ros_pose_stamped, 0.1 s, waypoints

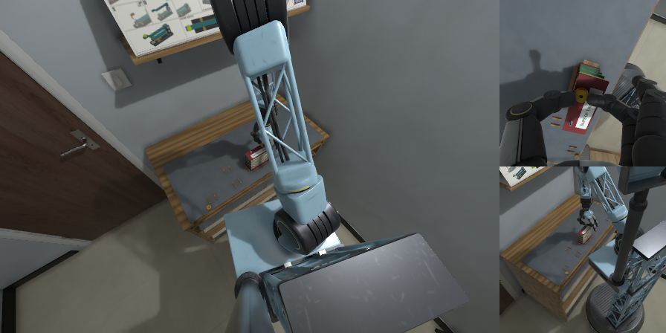R 562 -59 949, 0 0 -100, -84 -54 0, 16, tips 0 -23 158, 30 95 176, 0 16 160, -30 95 176. Base. Camera 4 185 1735, 48 -14 -86, -28 -96 0
pose: {position: {x: 0.5621, y: -0.0592, z: 0.9489}, orientation: {x: 0.877, y: -0.480, z: 0.002, w: 0.001}}
gripper: {position: 0.0162}
thumb: {thumb_x: 0.0000, thumb_y: -0.0232, thumb_z: 0.1582}
index: {index_x: 0.0303, index_y: 0.0949, index_z: 0.1760}
middle: {middle_x: 0.0000, middle_y: 0.0163, middle_z: 0.1600}
ring: {ring_x: -0.0303, ring_y: 0.0947, ring_z: 0.1761}
base: {forward: 0.0000, left: 0.0000, turn_left: 0.000}

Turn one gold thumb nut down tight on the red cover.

pose: {position: {x: 0.5627, y: -0.0607, z: 0.9478}, orientation: {x: 0.701, y: -0.713, z: 0.002, w: 0.002}}
gripper: {position: 0.0022}
thumb: {thumb_x: 0.0000, thumb_y: -0.0206, thumb_z: 0.1572}
index: {index_x: 0.0303, index_y: 0.0952, index_z: 0.1759}
middle: {middle_x: 0.0000, middle_y: 0.0139, middle_z: 0.1591}
ring: {ring_x: -0.0303, ring_y: 0.0944, ring_z: 0.1763}
base: {forward: 0.0002, left: 0.0000, turn_left: 0.001}
